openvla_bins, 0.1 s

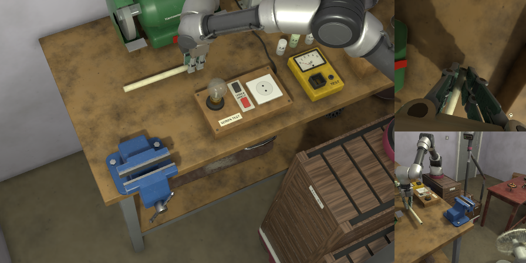R -11 -213 1535, -6 44 89, 42 82 -38, 17. Camera 1294, 4 -47 -88

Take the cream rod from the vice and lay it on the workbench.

128 130 132 127 129 128 0
